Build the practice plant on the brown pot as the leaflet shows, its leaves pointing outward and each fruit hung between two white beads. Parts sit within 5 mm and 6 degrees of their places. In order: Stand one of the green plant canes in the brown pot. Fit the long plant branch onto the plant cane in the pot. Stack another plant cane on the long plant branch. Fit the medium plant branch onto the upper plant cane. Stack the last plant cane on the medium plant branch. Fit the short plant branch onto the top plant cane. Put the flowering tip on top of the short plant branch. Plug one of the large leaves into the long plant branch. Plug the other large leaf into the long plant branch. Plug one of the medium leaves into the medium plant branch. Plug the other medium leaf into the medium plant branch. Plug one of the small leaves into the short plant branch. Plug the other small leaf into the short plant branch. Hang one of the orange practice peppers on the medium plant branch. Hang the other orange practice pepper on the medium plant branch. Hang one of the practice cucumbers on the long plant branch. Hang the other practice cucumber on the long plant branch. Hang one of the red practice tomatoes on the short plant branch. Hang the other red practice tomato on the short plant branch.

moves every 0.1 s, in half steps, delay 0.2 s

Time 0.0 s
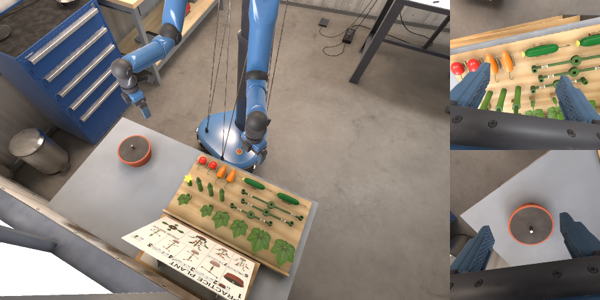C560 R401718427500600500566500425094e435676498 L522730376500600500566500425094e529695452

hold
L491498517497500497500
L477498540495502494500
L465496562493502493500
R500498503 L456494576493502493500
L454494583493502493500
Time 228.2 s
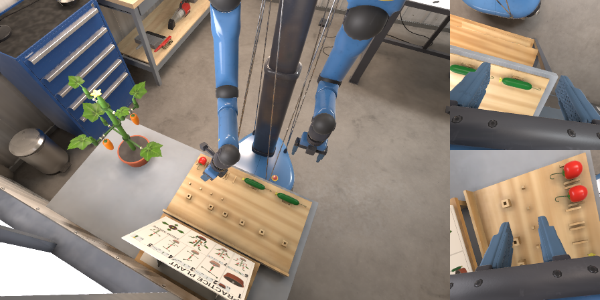C560 R480744359463593507551514585038e498698435 L580735377500600500593500464094e607697449

R602554509495496477500
R603554508495494477500
R603554505497494476500
R602554504498494477500
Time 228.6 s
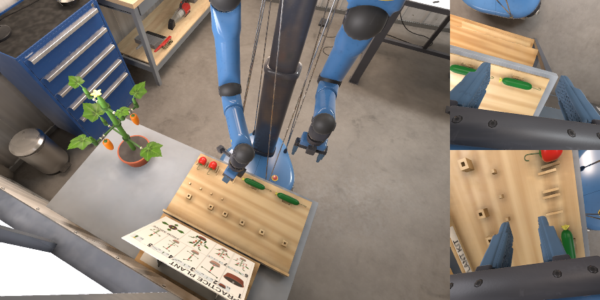C560 R502756361478598502549509587038e500699439 L580735377500600500593500464094e607697449

R599552504499496479500
R595552502499496479500
R581544499499496482500
R564534498499496487500
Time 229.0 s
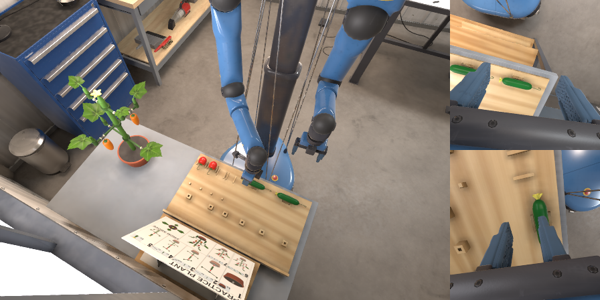C560 R524767362494600501546502589038e504698437 L580735377500600500593500464094e607697449

R537520499499498493500
hold
hold
hold
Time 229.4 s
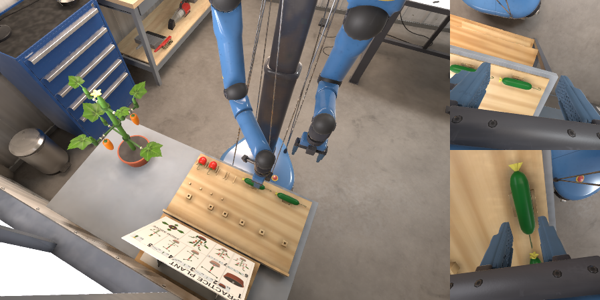C560 R533772361500600500545500589038e506697435 L580735377500600500593501464094e607697449

R501516499501500499500
R504534499
R504542499
R503542500
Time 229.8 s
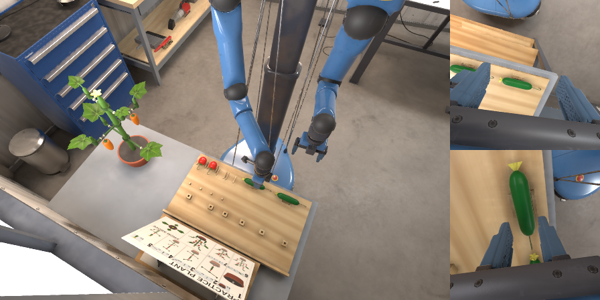C560 R533776361500600501545499589038e506697434 L580735377500600500593500464094e607697449

R500532500
R499520501
hold
hold
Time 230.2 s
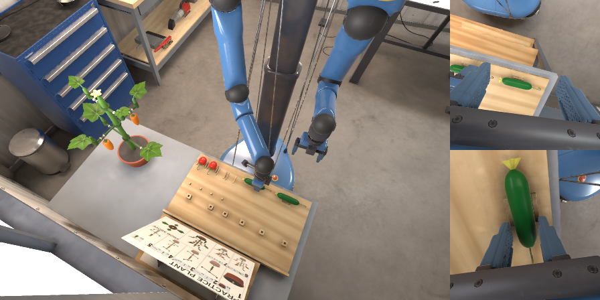C560 R533783361500600501545499589038e507696431 L580735377500600500593501464094e607697449

R500500500500500500462
hold
hold
hold
hold
